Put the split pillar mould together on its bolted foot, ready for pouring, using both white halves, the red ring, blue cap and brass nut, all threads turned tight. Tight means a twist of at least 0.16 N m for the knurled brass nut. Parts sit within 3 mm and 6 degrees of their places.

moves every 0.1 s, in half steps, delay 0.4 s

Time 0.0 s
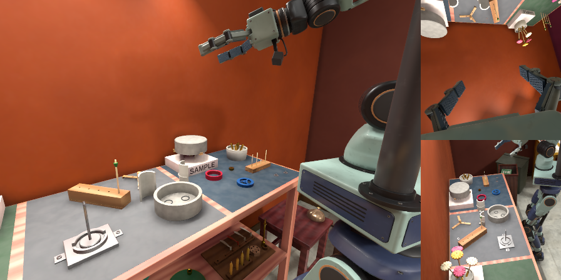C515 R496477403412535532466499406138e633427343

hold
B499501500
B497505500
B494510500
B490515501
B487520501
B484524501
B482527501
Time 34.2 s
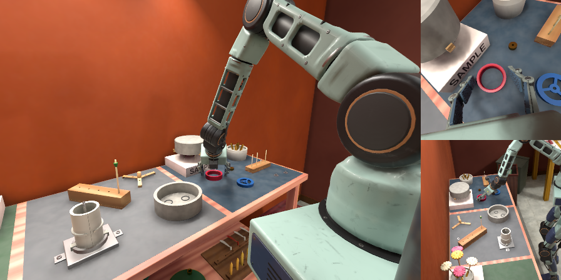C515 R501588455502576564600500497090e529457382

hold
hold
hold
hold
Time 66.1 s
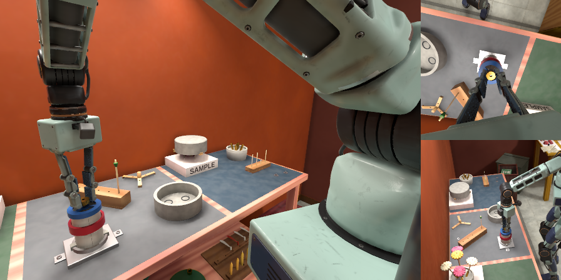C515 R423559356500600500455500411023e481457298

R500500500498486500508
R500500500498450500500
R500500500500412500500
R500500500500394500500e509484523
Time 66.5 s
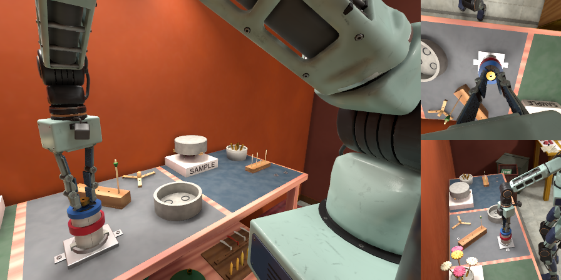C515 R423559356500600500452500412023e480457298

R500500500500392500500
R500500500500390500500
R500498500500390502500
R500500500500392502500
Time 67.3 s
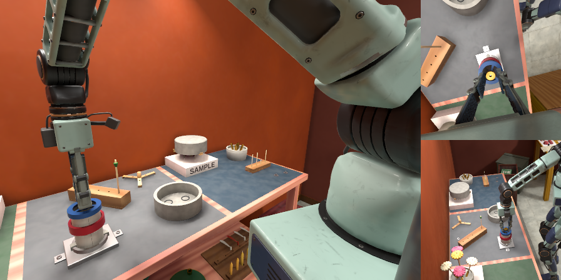C515 R423559356501600500572499430031e484451306

R500500502500392500500
R500500502500392500500
R500500500498392502500
R500498500498392502500e510492527
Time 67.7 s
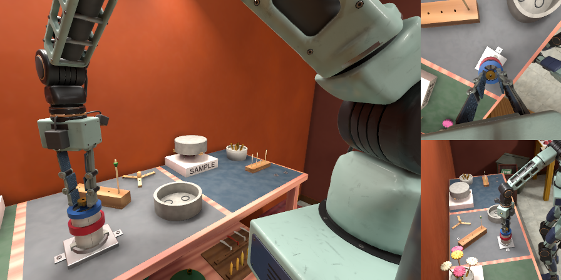C515 R423560356501600500600499505031e487448313

R502500500500392500500
R500502498500392500500
R498500500500392502500
R500498502500392502500
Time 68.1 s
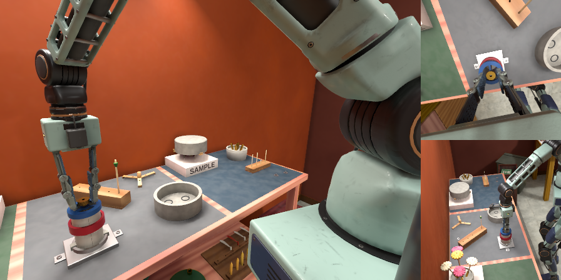C515 R423559356500600499564500576031e489445320

R502500500500394500500
R500502500500392500500
R500500500500390500500e507500525
R500500500498390500500
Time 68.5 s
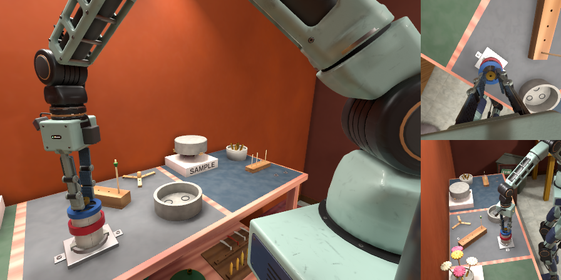C515 R423559356500600500488500599031e491444326

R500500500498392500500
R500500502500394502500
R500500500500392502500
R500500498500392502500
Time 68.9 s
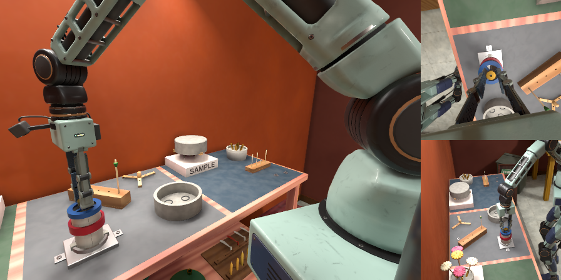C515 R423559356501600500419501558031e494444332

R500500500498394500500e507504525
R500500500498392500500
R498500500500398502481
R500500500500430502500
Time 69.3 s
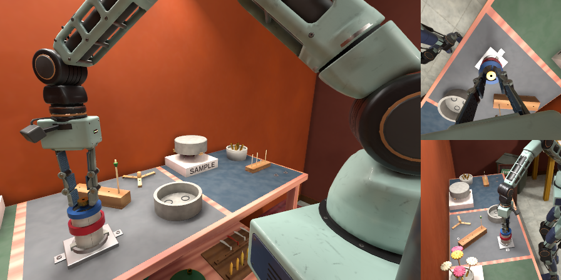C515 R423559356501600500402501480031e496444339

R502500500500468500500
R500500500500510500500
R500500500500546500500
R500500500500576498500
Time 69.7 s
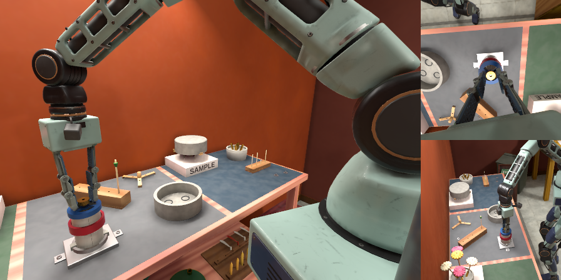C515 R423559356501600500443500418028e497445345

R500500500500596498500
R502500500500604498500
R502500500500606498500e489496466
R502500500500608498500
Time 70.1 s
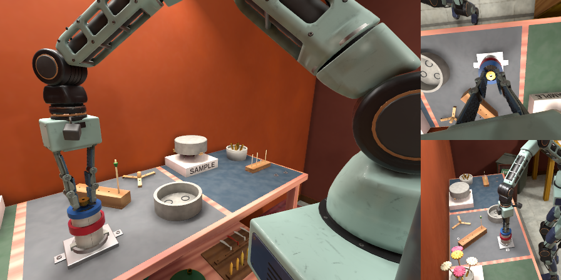C515 R423559356500600500431500428023e498445345

R500500500500608498500
R500500500500606498500
R502500500500606498500
R502500500499608496500
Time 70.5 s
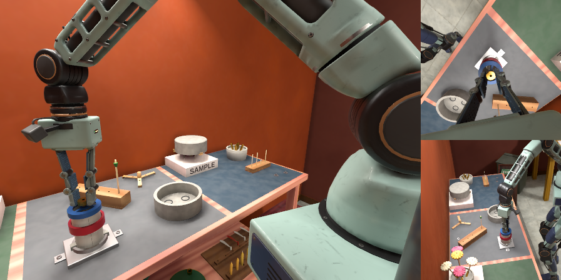C515 R423559356500600499400500498023e496444339

R502500500499608496500
R502500500499604496500e485506468
R502500500497606497500
R502500500497606497500
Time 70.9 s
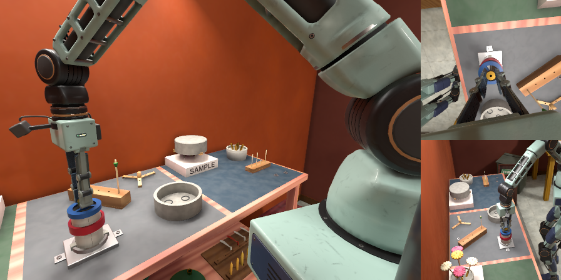C515 R423559356499600500430500571023e494443333

R502500500497606497500
R502500500498606498500
R502500500498608498500e486510470
R502500500498608498500
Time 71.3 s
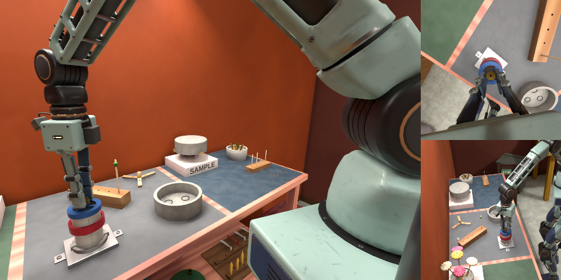C515 R423559356500600500503500600023e492444326

R502500500498606500500
R502500500498606500500
R502500500498604500500
R502500500498604500500e487514470
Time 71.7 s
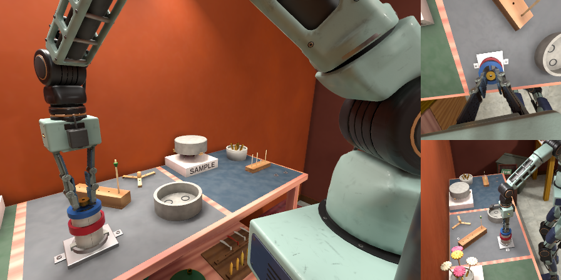C515 R423560356501600500575499566023e489445319

R502500500498606500500
R502500500500608498500
R502500500500606498500
R502500500500606498500
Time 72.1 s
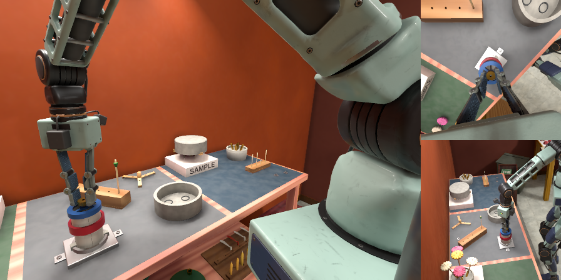C515 R423560356501600500600499492023e487447314

R502500500500608498500
R500500500500606498500e484524471
R500500500498606498500
R500500500498608498500
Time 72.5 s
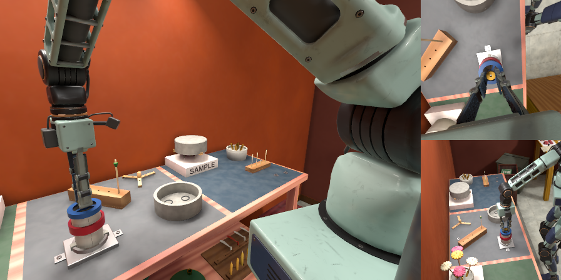C515 R423560356500600499563499422023e484450307

R500500500498598498500
R500500500498560498500
R500500500498522498500
hold
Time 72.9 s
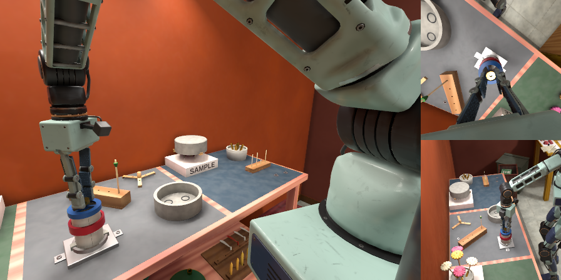C515 R423560356500600500486500401023e482454301

hold
R500500500498496500510
R500500500498484500509
R500500500498448500500e502494510
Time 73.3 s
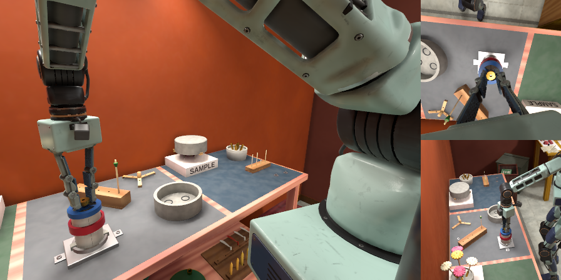C515 R423560356501600500451500413023e480457298

R500500500500412500500
R500500500500394500500
R500500502500392500500
R500500500500392502500
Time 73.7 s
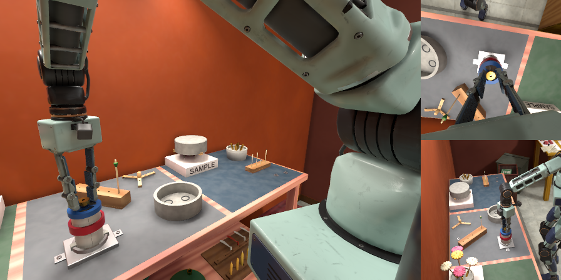C515 R423560356501600500460500408032e481457298

R500500498500394502500
R502500500500392500500
R500500502500392500500e510488527
R500500500500392500500
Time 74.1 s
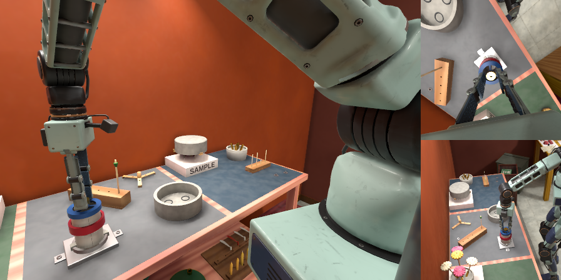C515 R423560357501600500537499407032e482453303

R500498498500392500500
R500498500498392502500
R500500502498392502500
R500502502500392500500
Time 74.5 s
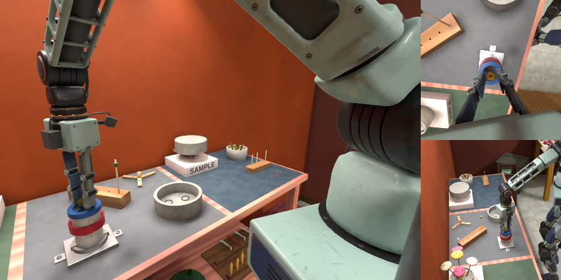C515 R423560356501600500593499464032e485449309

R500500500500392500500e507494523
R500498500500392502500
R500500500500394502500
R500500500500390500500
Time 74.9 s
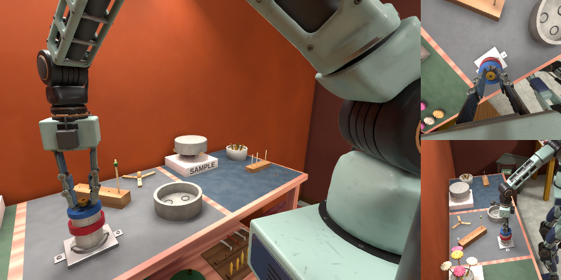C515 R423560356501600499590500544032e488446317

R500500500500392500500
R500500500500392500500
R500500500500392500500
R500500500498392502500e510498527
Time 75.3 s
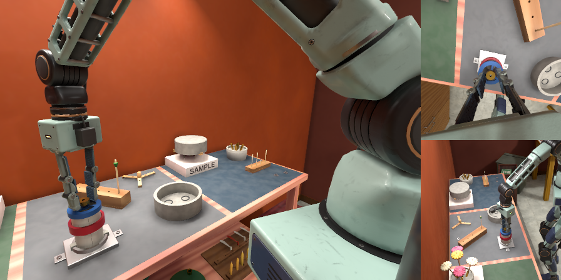C515 R423560356500600499528500596032e490445322

R500500500498392502500
R500500500500392500500
R500500500500394500500
R500500500500394502500
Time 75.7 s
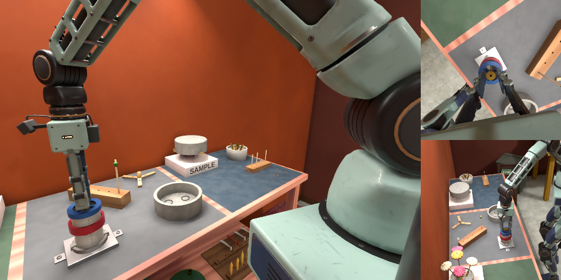C515 R423560356501600500449501586032e492444329

R500500500498392502500
R500500500498394500500
R500500500500392500500e507504525
R500500500500392502500
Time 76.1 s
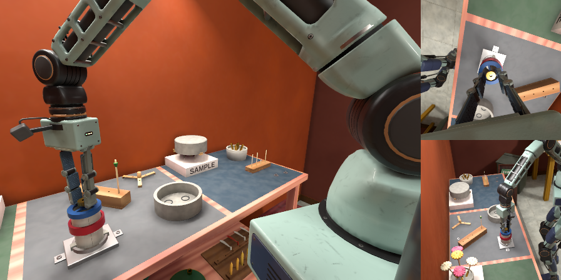C515 R423560356501600499402501521032e494444335

R500502498500398502481
R500502502498430500500
R500500500498468500500
R500498500500510500500
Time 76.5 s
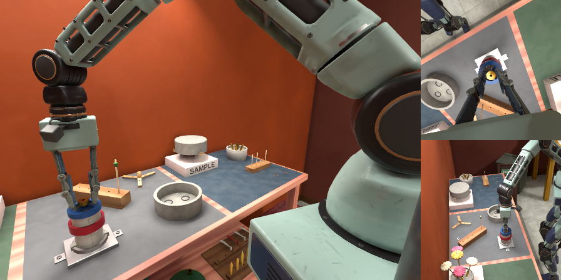C515 R423559356501600500418501443032e496445342

R500498500500544500500
R500500500500576500500
R500500500502598500500e491492465
R500500500502604498500
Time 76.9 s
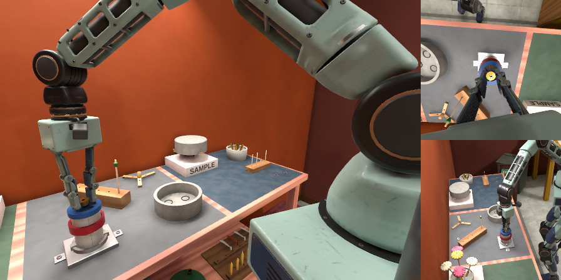C515 R423560356501600499448500414023e498446347

R500500500500606498500
R500500500502606498500
R500500500502606498500
R500500500499608496500e487500466
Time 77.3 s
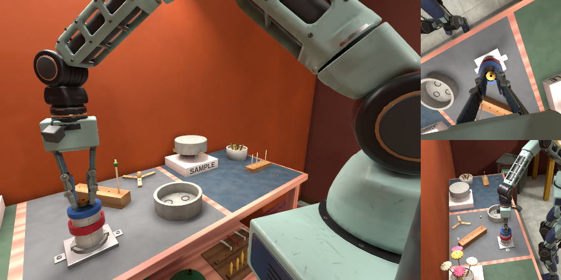C515 R423560356500600499409500459022e497445342

R500500500499608496500
R502500500499606496500
R502500500499604496500
R502500500499608496500
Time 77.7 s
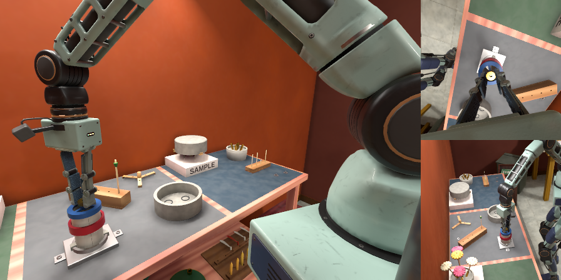C515 R423560356500600499407500538022e495444336

R502500500497608497500
R502500500497606497500e486508470
R502500500497606497500
R502500500498606498500
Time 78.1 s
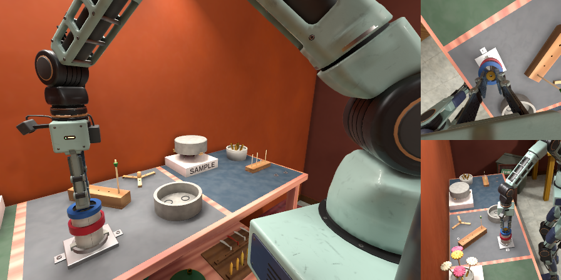C515 R423560356499600500463500593022e493443329

R502500500498606498500
R502500500498606498500
R502500500498606498500e487510470
R502500500498608498500
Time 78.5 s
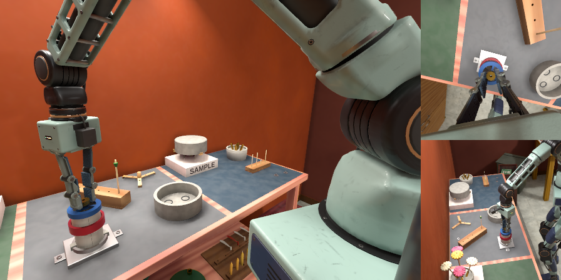C515 R423560356500600500543500591022e490444322

R502500500498608498500
R502500500500606500500
R502500500500606500500
R502500500500608498500e487518468
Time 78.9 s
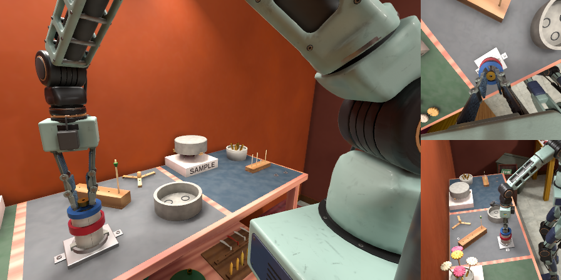C515 R423560356501600500595499532022e488446316

R502500500500606498500
R500500500500606498500
R500500500500606498500
R500500500500606498500
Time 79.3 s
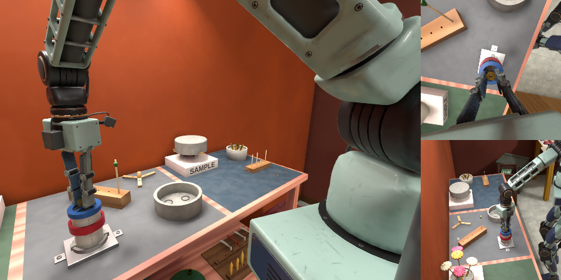C515 R423560356500600499588499453022e485449311

R500500500498608498500e484526473
R500500500498606498500
R500500500498598498500
R500500500498562498500
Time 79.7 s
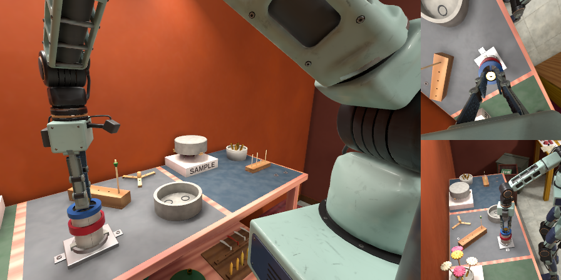C515 R423560356500600500527500404022e483452304

hold
hold
R500498500498500498500
hold
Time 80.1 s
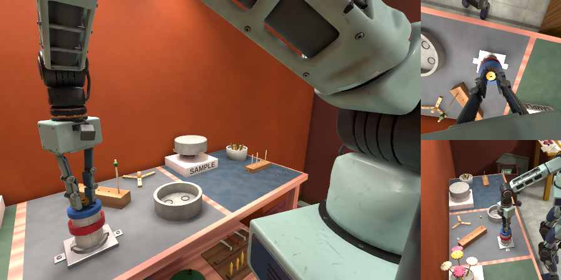C515 R423560356500600500455500411022e481457298

hold
hold
hold
hold
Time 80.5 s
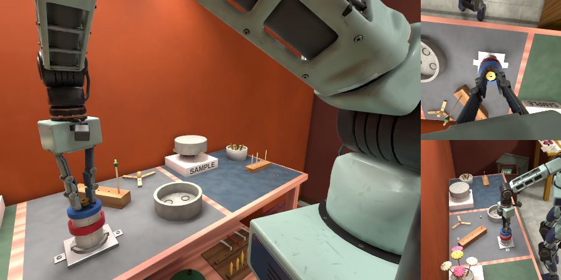C515 R423560356501600500451500413022e480458297

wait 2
R500498500498496500510
R500498500498486500509
R500498500498448500500
R500500500500410500500
R500500500500396500500e510482520
R500500500500394502500
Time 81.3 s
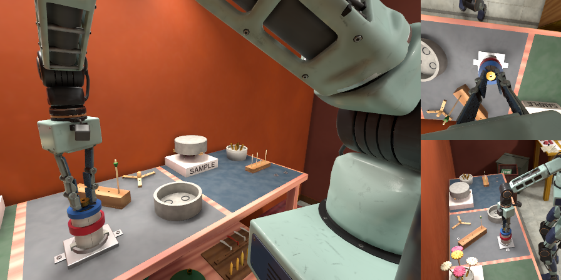C515 R423560356501600500453500411027e480458298

R502500500500390502500
R502500502500392500500
R500500500500392500500
R498500500500394500500e509486525
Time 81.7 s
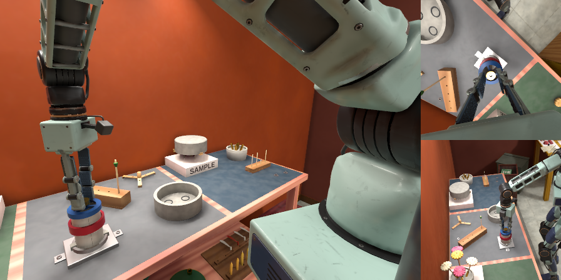C515 R423560356501600500517499402032e482454302

R500500500500392500500
R500500500498392500500
R500500500498394502500
R500498500500392502500
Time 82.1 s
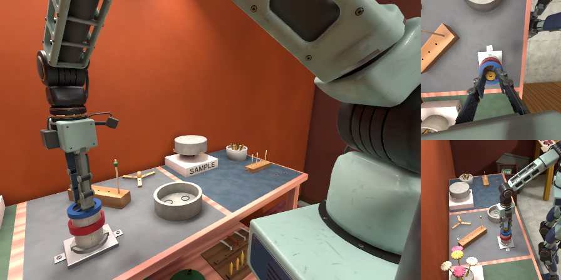C515 R423560356501600500584499446032e485450308

R500498500500392502500e511492524
R500500500500392500500
R500500500500390500500
R500500500500394500500
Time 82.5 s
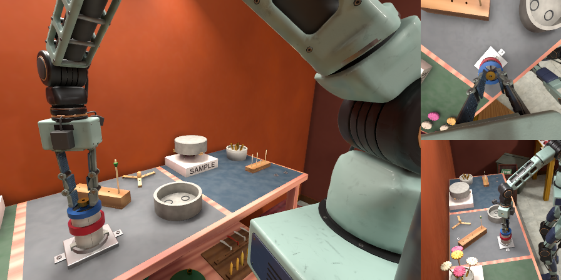C515 R423560356500600499597500525032e487447315

R500500500500392502500
R500500500500392502500
R502500500500392500500
R500500500500392500500e507498525
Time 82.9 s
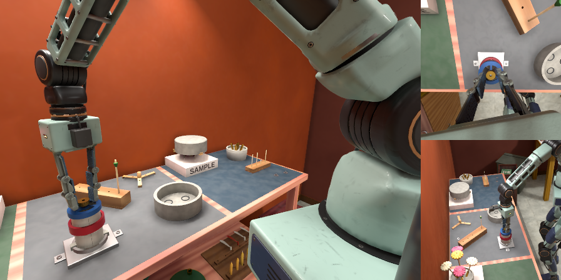C515 R423560356501600499547500588032e489445321

R500500500498392500500
R500500500498392500500
R500500502500392502500
R500500500500394502500
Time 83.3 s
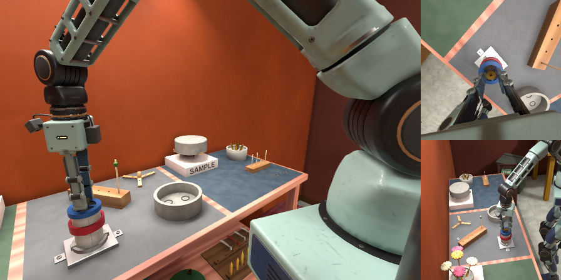C515 R423560356501600500468500595032e492444328

R500500498500392500500e507502525
R500500500500392500500
R500500500498394502500
R500500502498392502500
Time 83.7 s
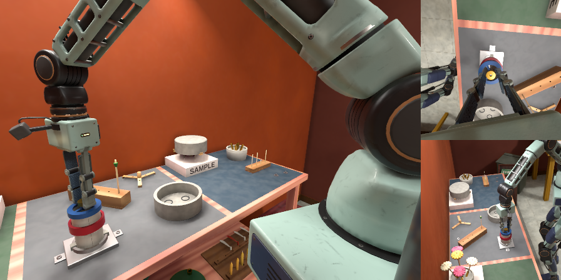C515 R423560356500600500409501541032e494444334

R500500502500392500500
R500500498500398500481e507506521
R500500498500430502500
R500500500500468500500
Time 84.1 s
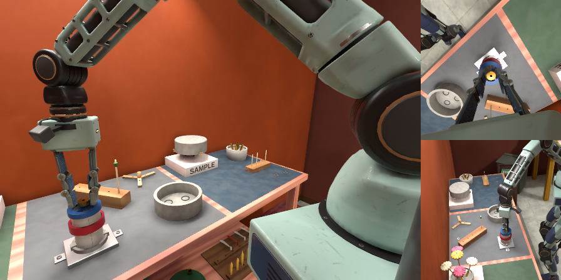C515 R423560356500600499408500461032e496444340

R500500500500510500500
R500500500500546500500
R500500500500576500500
R500500500500596500500
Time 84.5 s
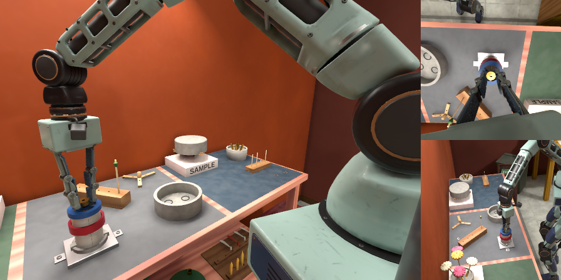C515 R423560356501600500448500414023e498446345

R500500502500604498500
R500500502500606498500
R500500502500606498500
R500500502500606498500e489498466
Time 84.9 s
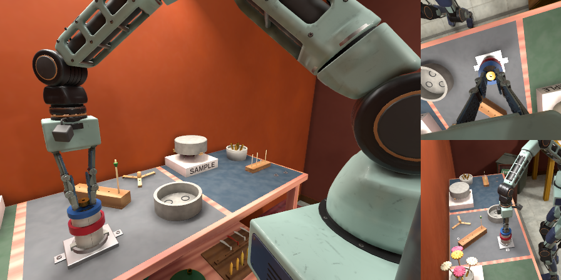C515 R423560356501600499418500442022e497445343

R502500502500606498500
R502500502499608496500
R502500502499606496500
R502500502499606496500
